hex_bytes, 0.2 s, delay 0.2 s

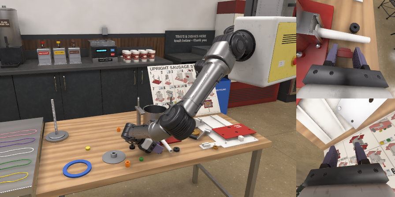R 338 443 1394, -1 100 0, -100 -1 4, 48. L 55 605 999, 78 59 22, 30 -4 -95, 43. Base. Camera 631, 0 33 95, 100 -1 0

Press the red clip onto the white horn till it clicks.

8008008008008008007C284E80A7BD800800800AA7800800800
